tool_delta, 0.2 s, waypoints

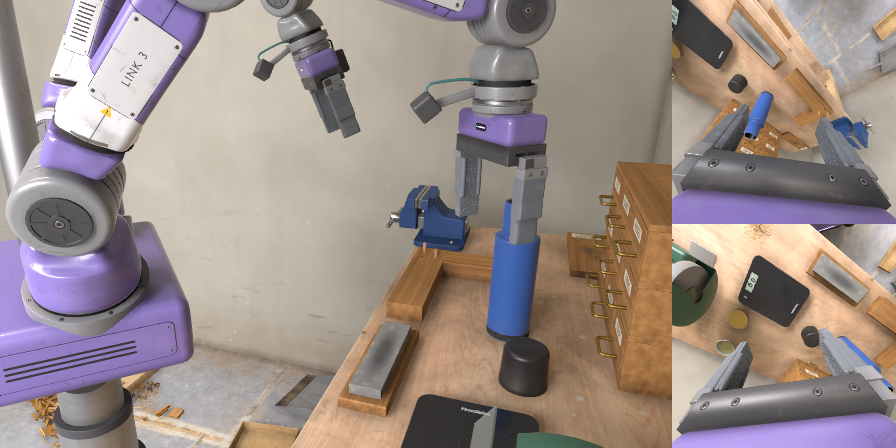R 180 205 596, 2 100 0, -36 0 93, 94. L 7 148 910, 36 93 1, -26 9 96, 94. Camera 530, 0 33 94, 100 1 0

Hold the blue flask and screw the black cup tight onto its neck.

R477513532500498503500 L479494545506483507500
